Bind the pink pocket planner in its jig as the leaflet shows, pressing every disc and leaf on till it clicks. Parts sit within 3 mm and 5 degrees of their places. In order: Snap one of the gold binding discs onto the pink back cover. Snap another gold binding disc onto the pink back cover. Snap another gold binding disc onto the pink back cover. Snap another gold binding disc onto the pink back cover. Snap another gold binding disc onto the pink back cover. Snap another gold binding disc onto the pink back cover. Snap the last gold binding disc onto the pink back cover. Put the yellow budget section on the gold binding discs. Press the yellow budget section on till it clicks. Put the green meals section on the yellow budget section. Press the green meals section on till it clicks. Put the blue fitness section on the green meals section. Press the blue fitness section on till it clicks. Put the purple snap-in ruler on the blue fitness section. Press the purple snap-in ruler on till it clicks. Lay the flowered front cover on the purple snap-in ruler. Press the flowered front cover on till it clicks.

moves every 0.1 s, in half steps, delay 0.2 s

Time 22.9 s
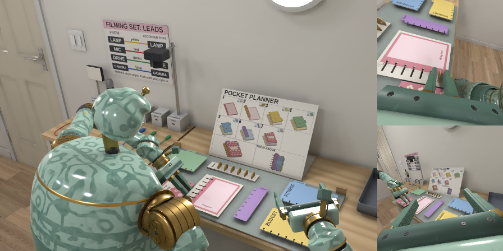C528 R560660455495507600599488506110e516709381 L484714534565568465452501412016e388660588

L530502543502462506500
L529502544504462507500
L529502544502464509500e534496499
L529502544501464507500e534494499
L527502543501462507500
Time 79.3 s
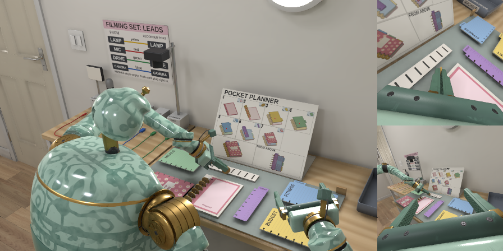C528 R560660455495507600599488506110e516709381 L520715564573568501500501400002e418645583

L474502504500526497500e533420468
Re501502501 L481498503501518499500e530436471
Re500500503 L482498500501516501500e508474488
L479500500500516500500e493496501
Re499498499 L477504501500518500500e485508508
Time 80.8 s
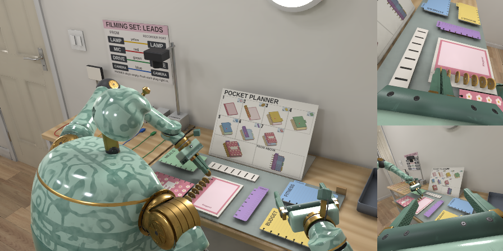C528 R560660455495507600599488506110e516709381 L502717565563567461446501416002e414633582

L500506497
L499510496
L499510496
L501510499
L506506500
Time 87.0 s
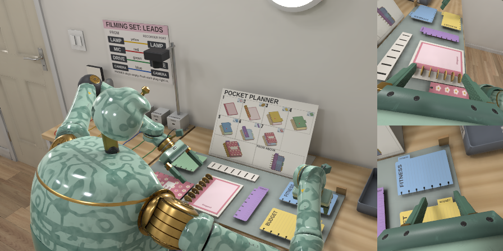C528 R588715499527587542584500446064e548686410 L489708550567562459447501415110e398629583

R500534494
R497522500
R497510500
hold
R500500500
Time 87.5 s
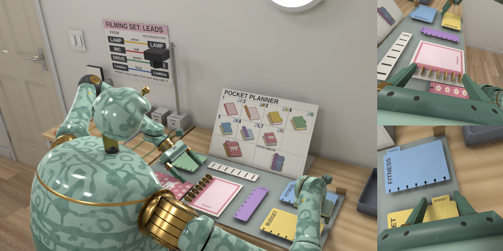C528 R589723496527587542584500445064e546689408 L489709550567562458447501415110e398629583

R500500500501500499460
R500498500501500499460
R499498499500500500460
R499498499500500500490
R499498499500500500490
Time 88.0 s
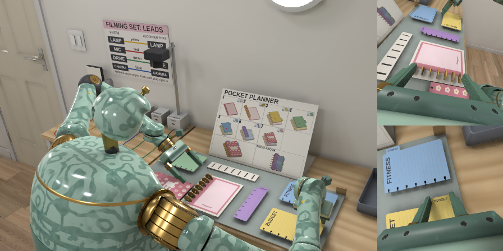C528 R589724496528586542584500445043e546690407 L489709550567562459447501415110e398629583

R499498499500500500490
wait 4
R500484500
R499470501
R496456501500504500500e508488506
R489450502499510501500
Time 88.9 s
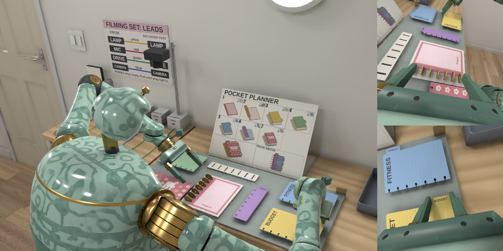C528 R589723496528586542584500445043e546689407 L489709550567562459447501415110e398629583

R474458507499520501500
R463476509499530499500e511480509
R455490510499536499500e511480512
R454494509500536500500e512478516
R453496510501534501500e516466521
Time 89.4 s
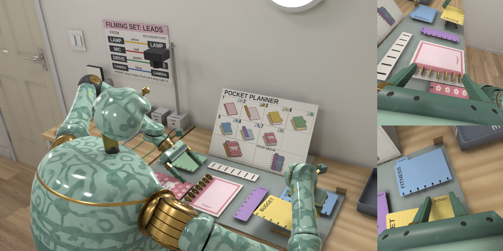C528 R583712498535586536572499431043e549684410 L489709550567562459447501415110e398629583

R450498510500534500500e521448524
R447498510499534501500e524434533
R449498508500534503500e520434541
R447498507500534503500e514440549
R444498509500536500500e509448559
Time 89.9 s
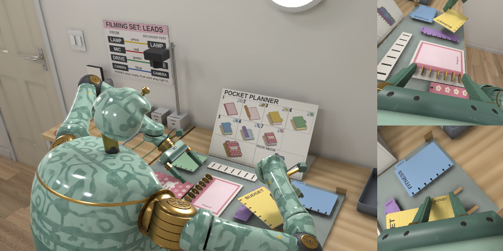C528 R571712500545586524548500412043e554674416 L489709550567562459447501415110e398629583

R443498511500536500500e504456568
R440498511499534501500e500466569
R438498512499534501500e494470572
R437498513500536500500e488468577 L499498499
R435498515500536500500e484466578
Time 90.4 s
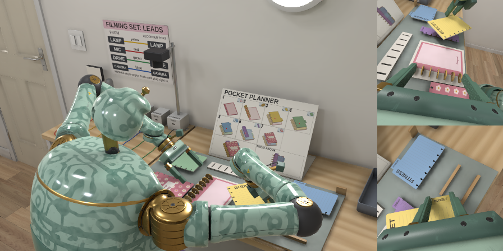C528 R556712503550586509517500401043e556660432 L489709550567562458447501415110e398629583

R434500516500534500500e478466581
R435498517499534501500e473470578
R434498519500536503500e469474573
R432498520501536501500e463478573
R431502521500534500500e459482571
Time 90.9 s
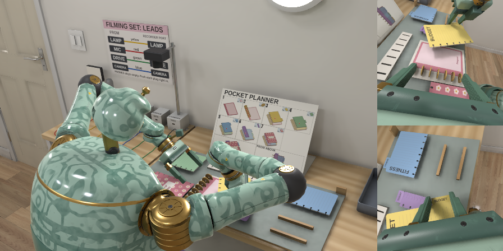C528 R538712507550586491483499401043e550652454 L489709550567562459447500415110e398629583

R429506523500534500500e456488568
R432512523501532501500e457494560
R449514518501524501500
R470514511501516501500
R484510503
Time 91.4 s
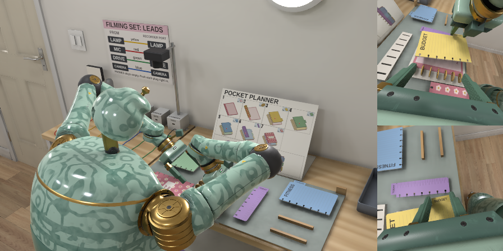C528 R520714513544586475452499412043e539647473 L489709550567562459447501415110e398629583

hold
R499498499501500499500
R500498500
R499500501
R493506504501502501500
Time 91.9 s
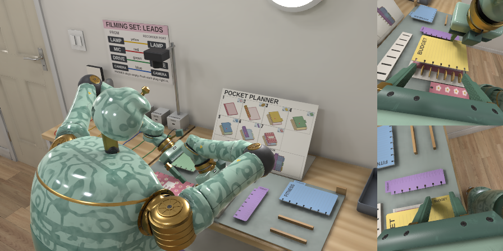C528 R515716515542587473446500416043e536649476 L489709550567562459447501415110e398629583

R488512505504502502500
R493512504
R496510501
R500506500
R500506500
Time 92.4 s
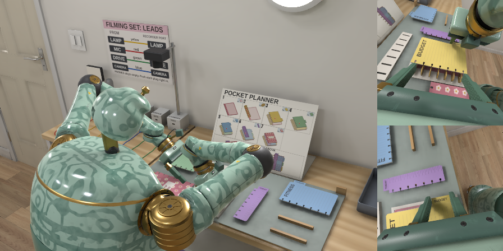C528 R514718516541587474445501417043e535651477 L489709550567562459447501415110e398629583

R500506500
R500506500
R500504500
R500504500
R500504500
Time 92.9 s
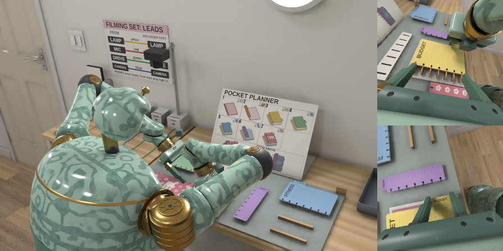C528 R514720516541587474445501417043e535653477 L489709550567562459447501415110e398629583

R499506499
R499512499
R499516499
R499512499
hold
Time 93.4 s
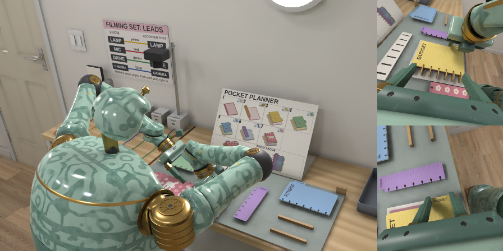C528 R514723516541587474445501416043e535655477 L489709550567562459447501415110e398629583

hold
hold
R500498500500500500510
hold
hold
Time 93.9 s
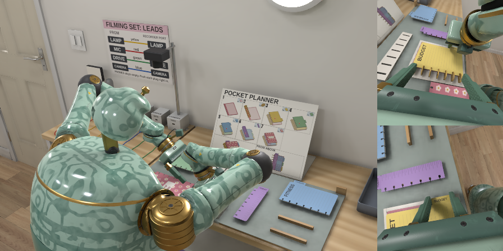C528 R514724516541587474445501416043e535656478 L489709550567562459447501415110e398629583

hold
R500482500
R500452500
R504444499500494500500 L510502491501502501486
R510460499499480499500 L534510475503500503500
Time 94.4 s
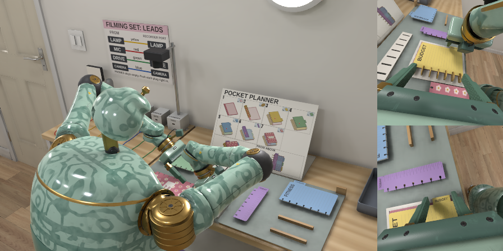C528 R514720516541587474445501417053e535652477 L489709550567562458447501415110e398629583

R514480501497470497540 L557520462504500507479
R514490504498464494540e500484497 L572524455506500510500e608490471
R511494503498462494540e503484495 L568532456508500509490e604496467
R510494502498462494517 L555542462505500506500e582518475
R511496503499464496500 L531544478503498503500
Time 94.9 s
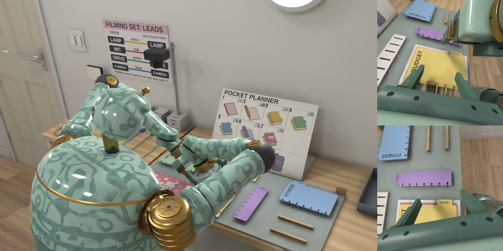C528 R517714517549585483467501406104e536646476 L502713542562567460446500416064e414628580

R511496506499464496500 L512536492
R511498503499464496500 L501522499
R511498503500462494500 L497508500500500500500
R511498503500466494500
R508498503500476497500e503480489
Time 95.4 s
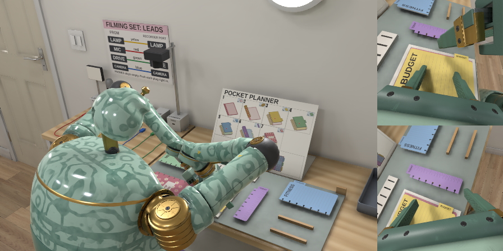C528 R520713518556583501501500400110e538642472 L508722538561569462447501415064e426635578

R504498502500484497500e498476494
hold
hold
hold
hold
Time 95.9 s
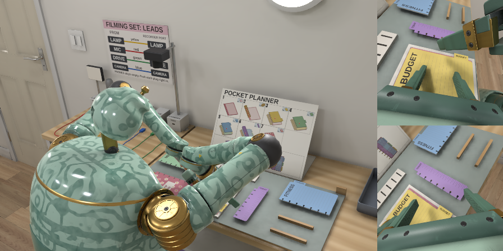C528 R522713519557581511518500402110e539638470 L508722538561569462447501415064e426635578

hold
L499510499
L500516500
L499522501
L497528500
hold
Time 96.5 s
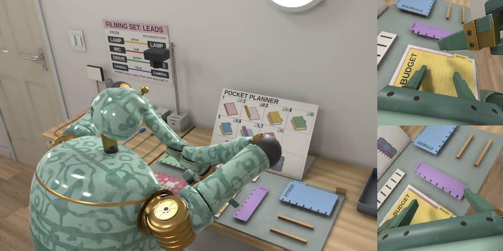C528 R521713519557581511518500402110e539638470 L508722538562568461446501416064e426636578

hold
L499520501
L499514501
L499508501
L497504500
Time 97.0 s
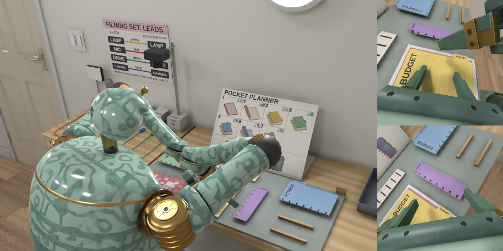C528 R521713519557581511518500402110e539638470 L508722538562568461446501416064e425637578

L499502499
hold
hold
hold
R503500500500488500500 L498470504504500496500
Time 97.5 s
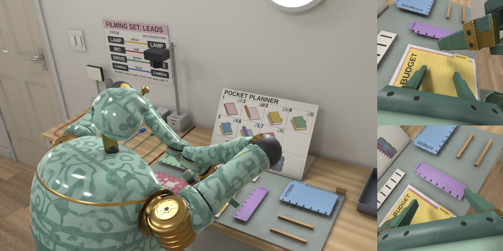C528 R522713519557581511518500402110e539638470 L508722538561569462447501415064e426635578

R505500503500478500500 L498442510506498492500
R508498503501470499500 L496448522502488496500
R508498503500464497500 L492472539496476498500
R507498505500462497500 L490488552494468500500
R507498505501462499500 L487496557494464502497e445528528
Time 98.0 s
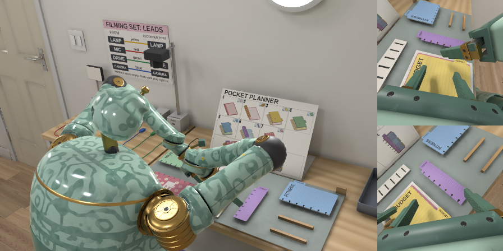C528 R523713519555581521535500406110e541637466 L507713542566568467452504412064e421629578

R508498503501462499500 L485498559493464504500e446538527
R508498503501464499500 L487500557493466504500e450540523
R507498505501464499500 L486500560496464504500e451540520
R508498503501464499500 L485498559497464503500e455540516
R507500502501462499500 L482498558497466503500e461530510
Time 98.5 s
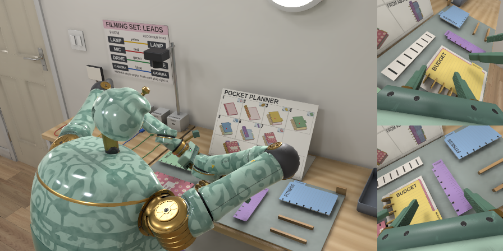C528 R525712521546579540566500425110e547637456 L504712558572568485483497401061e407637584

R505500503501462499500 L484500560498466504500
R504498502501462501500 L485498559498466504500
R506500500500464503500 L485500559498466504500
R506498500500464500500e510500454 L484500560498466504500
R504498502500462500500 L482498558501466504500
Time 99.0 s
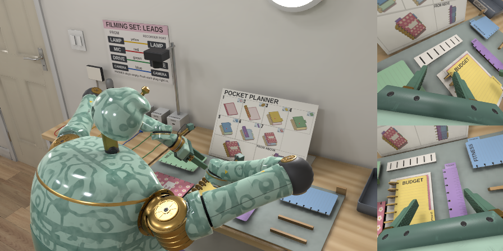C528 R527712522529579554588500453110e552639442 L499712574571570507516494402061e398644587

R503498500500462500500 L481498560501466504500e494494500
R504500499500464500500 L482500558501466504500
R506498500501462501500 L482500558500466506500
R504498499500462503500 L481498557500468506500
R503500497499462501500e501502477 L482498558501466504500
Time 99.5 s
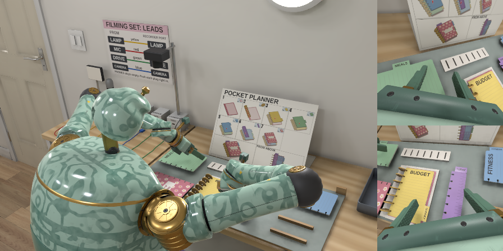C528 R528712522509579561599500487110e554639431 L494712590563573528547494412061e395644587

R501498499500462500500e504516478 L480498558502466506500
R503500497500464500500 L479502561502466506500
R503498497501464501500 L478504562502464506500e517494498
R503496500507464502500 L478508557502464506500e524494497
R504496499511464503500 L483508544502468506500
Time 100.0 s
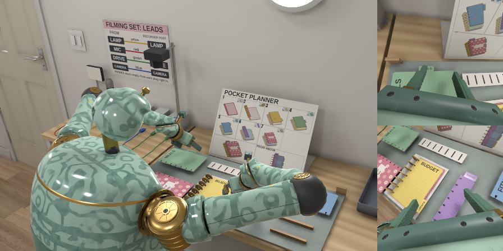C528 R529712522486579560598500522110e555640425 L489712607547575546572497431061e397643587

R503496497514464506500 L489508523501480504500
R501496499512464508500
R500496497512464508500
R500496497514464509500
R500496497514464509500
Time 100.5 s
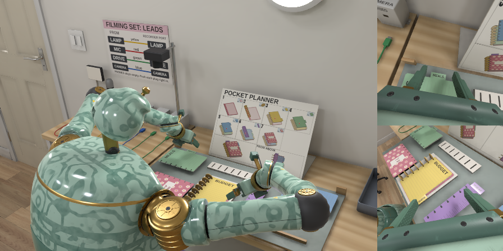C528 R531711522461571559583501555110e556650421 L486714615535576555584500446061e401643587

R503496497511464509500 L500498500
R502496496509464510500
R502496496509466510500
R502496496508474509500
R500498497505484506500
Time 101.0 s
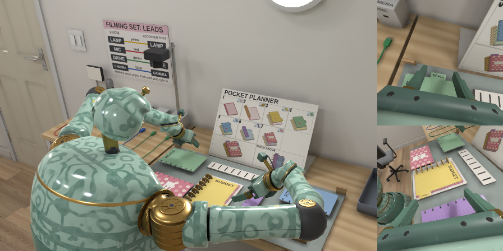C528 R532710521438561549563501578110e556658424 L486714615535576555584500446061e401643587

hold
R499500499500498500500
hold
hold
L500518500500498500500
L500534500
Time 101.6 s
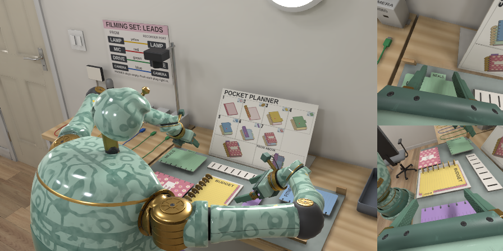C528 R532709520431557544554500584110e556661428 L486714615535576555584500446061e401643587

L501538499
L501532499
L499520499
L499510499
hold
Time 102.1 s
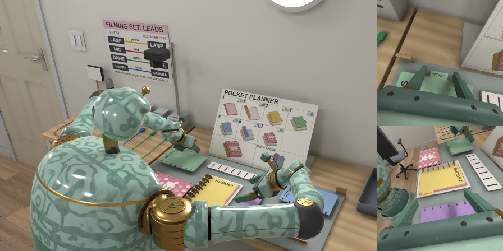C528 R532710521431557544554500584110e556661428 L486722615534576555585500447061e403647587

hold
L500498500500500500460
L500498500500500500460
L499498499500500500460
L499498499500500500490
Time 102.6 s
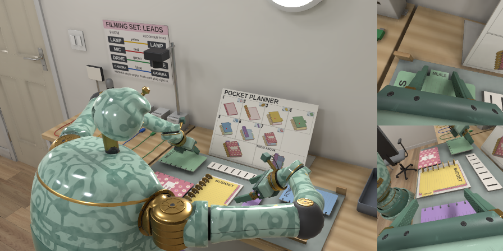C528 R532710520431557544554500584110e556661428 L486723615534576555585500447043e404648587

L499498499500500500490
L500498500500500500490
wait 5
L499484499
L499468499
L503456492500504500500e495470497
L511452482500510500500
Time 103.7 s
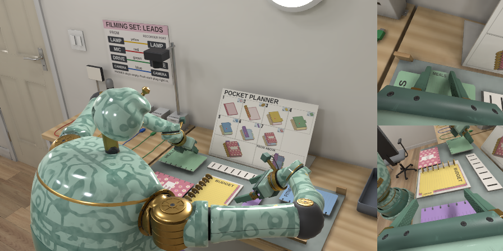C528 R532710521431557544554500584110e556661428 L486722615534576555585500447043e403648587

L522462464500520500500
L532476445499530499500
L538488437499534499500
L538494434500536500500
L537498433500536500500e516494497
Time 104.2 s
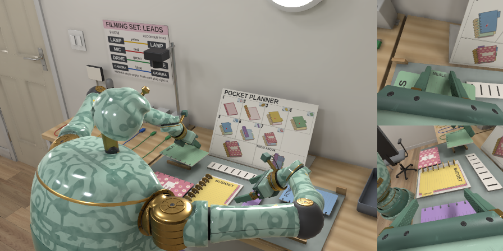C528 R532710521431557544554500584110e556661428 L491712608542576549576500435043e402642586

L535500431499536501500
L532498431499536501500
L531498432499536499500
L531498432499536499500
L530498431499536499500e526494493
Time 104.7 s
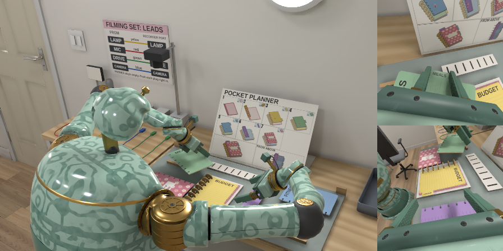C528 R532710520431557544554500584110e556661428 L501712589555576533550501413043e406641586

L528498429500536500500
L528498429500536500500
L527498431500534500500
L525498429500536500500
L523498429497536500500e533490486
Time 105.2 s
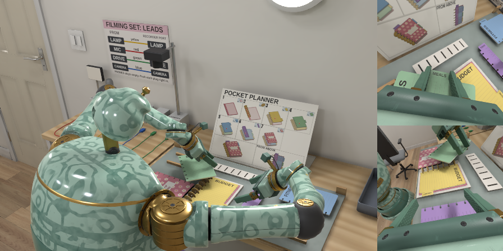C528 R532710520431557544554500584110e556661428 L510712571563576513518501402043e413641584

L520500429497536500500
L520498429500536500500
L518498430500536500500
L518500430500536500500
L517502432500534500500
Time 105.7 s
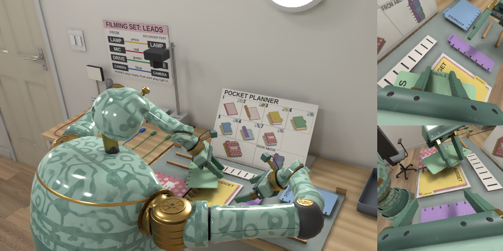C528 R532710520431557544554500584110e556661428 L517712552564576491485501401043e421639581

L514506431500534500500
L514510434499534499500
L509514450499526499500
L505514469500516500500
L501508486500508500500
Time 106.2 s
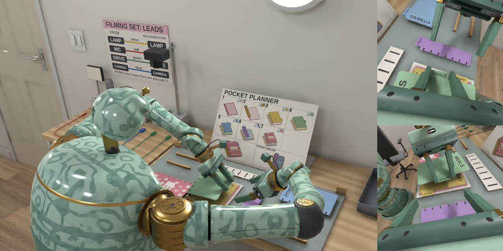C528 R532710520431557544554500584110e556661428 L522714533557577471453501412043e431641576

hold
L499498499
hold
L499500499
L496506498
L493514498501500499500
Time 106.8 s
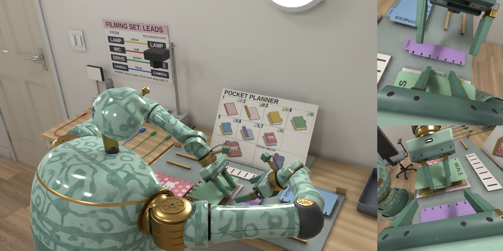C528 R532710521431557544554500584110e556661428 L522716529555576466447501415043e433644576

L496514498
L497510500
L499506501
L500504503
L501504501
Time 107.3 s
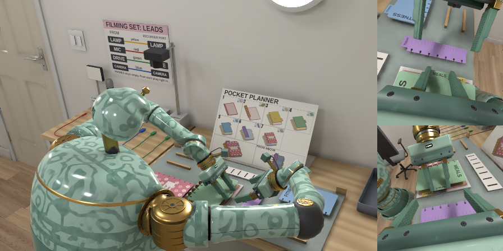C528 R532710520431557544554500584110e556661428 L522719529555576467447502415043e434645576

L501504501
L499504499e503494497
L497504497
L499508499
L499510499
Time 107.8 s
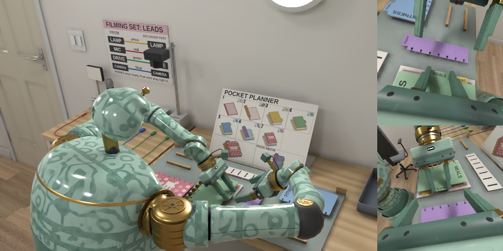C528 R532710521431557544554500584110e556661428 L522720529555576467447501415043e434646575

L499506499
hold
hold
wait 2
L499500499500500500510
hold
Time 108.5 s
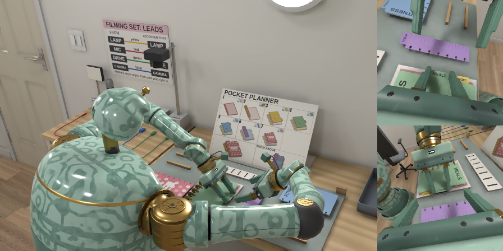C528 R532710521431557544554500584110e556661428 L522722529555576467447502415043e435647575

hold
hold
L499484501
L499458501
R485500508500500497490 L487446509499500499500
R465504523498500494500 L465452523496500496500
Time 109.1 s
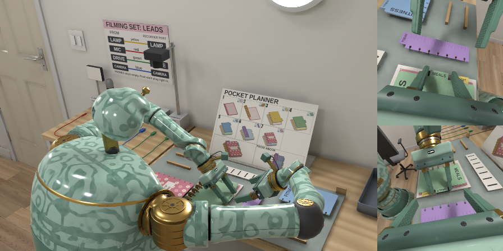C528 R532710521431557544554500584110e556661428 L522721529555576467447502415053e434646575

R443508538495500491477 L445464535495500491540
R429512547494500490500 L432482544494500490540
R425512551495502488485e492484558 L428490545492500491540
R423512552495502488500 L426494547492502491517
R432520544495502488493 L426492547491502490500
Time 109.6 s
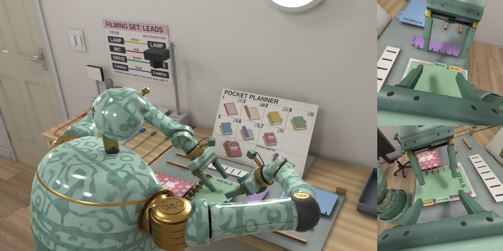C528 R519712529435563542554500584072e555659438 L509710537560571464447502415104e413643584

R448534532495502491500 L425494545491500490500
R471538518 L437494537494500490500
R488532505 L454496527496500493500
R499520499501500499500 L475498517497500497500
L491498505
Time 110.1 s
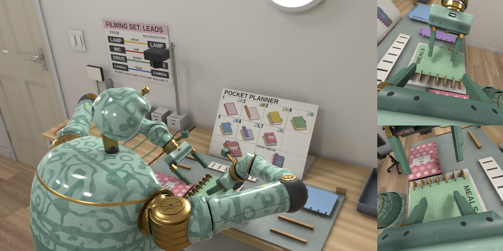C528 R506719539440569540555500583064e552659449 L492709548566563459447501415110e390651588

R500502500
hold
hold
R499508499
R500514497
R501520499
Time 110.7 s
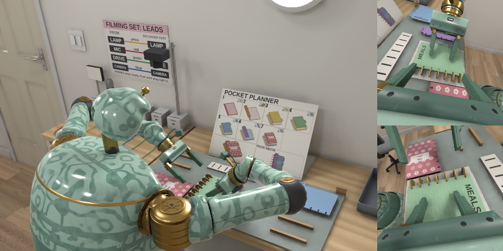C528 R505721539440569540555499583064e552660450 L489708550567562459447501415110e385653588

R501526499 L500500500
hold
hold
R500520497
R500514497
R499508499
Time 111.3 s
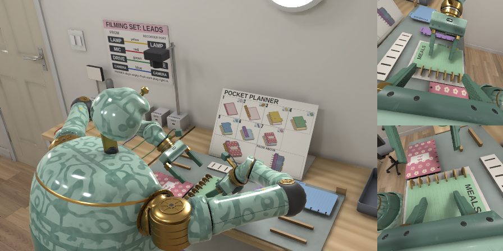C528 R505722539439568541556499583064e552662449 L488708550567562459447501415110e385653588

R500502500
hold
hold
hold
R501470499
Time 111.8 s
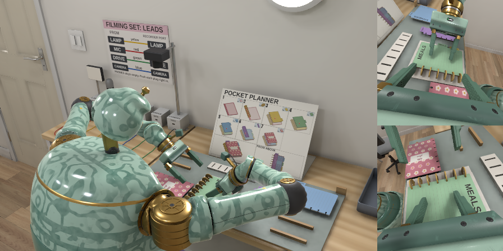C528 R506722539440569541555499583064e552661449 L488709550567562459447501415110e385653588

R506444500499502499500
R522446504499514499500
R541468507497526497500e505462482
R552486507496532496500
R558496508496534496500
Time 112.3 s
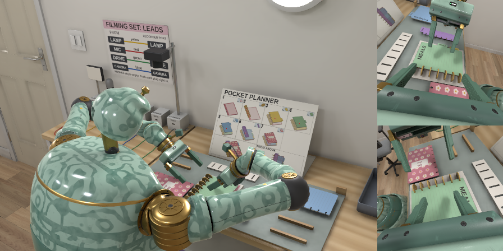C528 R509713539444570544561499579064e553655448 L488708550567562459447501415110e385653588

R560498508496536496500
R560498508496536496500
R562500507495536494500
R562500507493536495500
R560498508495536497500
